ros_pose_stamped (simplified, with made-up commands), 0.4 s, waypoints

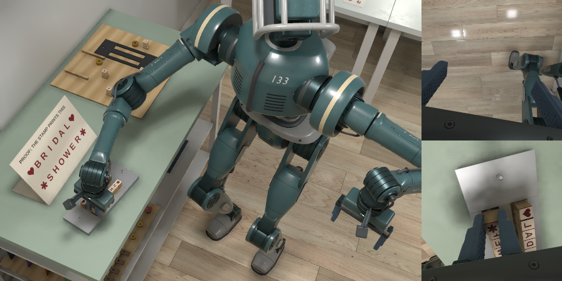R 585 -231 48, 2 -14 -99, 11 -98 14, 17. L 296 433 302, 0 0 -100, 0 -100 0, 110. Base. Camera 1044 499 1456, -50 -35 -79, -63 78 5
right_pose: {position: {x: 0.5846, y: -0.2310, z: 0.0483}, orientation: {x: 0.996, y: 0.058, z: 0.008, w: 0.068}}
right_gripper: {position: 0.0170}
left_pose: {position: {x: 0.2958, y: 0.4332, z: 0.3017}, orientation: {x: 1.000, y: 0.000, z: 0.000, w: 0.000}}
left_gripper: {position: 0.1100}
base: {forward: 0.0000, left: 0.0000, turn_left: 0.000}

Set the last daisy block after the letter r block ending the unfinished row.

right_pose: {position: {x: 0.5846, y: -0.2315, z: 0.0438}, orientation: {x: 0.997, y: 0.058, z: 0.007, w: 0.043}}
right_gripper: {position: 0.0000}
base: {forward: 0.0004, left: 0.0003, turn_left: 0.000}
